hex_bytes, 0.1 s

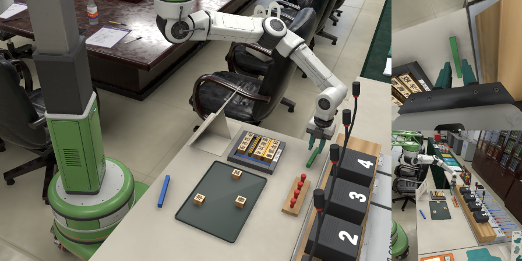R 497 983 1194, 0 100 0, 86 0 -52, 27. Base. Camera 1042, 2 61 80, 100 -3 0

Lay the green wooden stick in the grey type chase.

7EA7F885E8007FF81DB6C800800800
